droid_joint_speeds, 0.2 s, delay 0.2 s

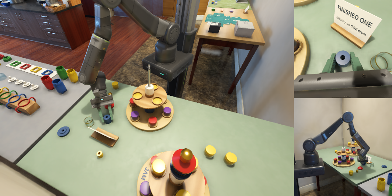R joints 8 63 79 69 43 57, 623 39 24, 34 59 -73, 87 -50 0, 37. Torso joints 458. Base. Camera 800 498 626, -51 -48 -72, -66 75 -3

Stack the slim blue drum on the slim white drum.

[-0.03, -0.29, 0.06, -0.32, 0.23, 0.21, 0.75, 0.000, 0.000, 0.000, 0.00]
